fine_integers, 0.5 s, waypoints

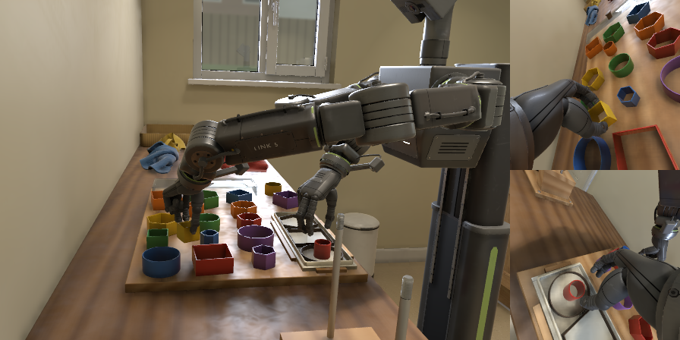R 389 218 86, 0 2 -100, 87 49 1, 45, tips 12 11 104, 20 68 106, 5 68 105, -8 34 53, -18 33 48. L 648 187 83, 0 0 -100, -43 90 0, 30, tips 13 -18 104, 20 -60 105, 5 -61 105, -8 -33 49, -18 -33 44. Base. Camera 653 1009 388, -16 -96 -22, -99 15 4
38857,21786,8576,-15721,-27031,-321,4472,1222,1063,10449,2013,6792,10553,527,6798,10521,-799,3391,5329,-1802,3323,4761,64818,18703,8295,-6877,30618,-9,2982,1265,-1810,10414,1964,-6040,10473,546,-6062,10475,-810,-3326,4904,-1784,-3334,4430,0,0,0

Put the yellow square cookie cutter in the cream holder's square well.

49873,18261,9671,-16572,-26590,-274,4704,1235,1047,10448,2013,6978,10553,525,6924,10522,-800,3391,5569,-1730,3246,5018,55984,27452,10041,-4715,31054,-19,1492,1360,-2846,10205,1901,-5458,10367,533,-5592,10358,-820,-3340,4865,-1778,-3428,4307,-5,-17,-1
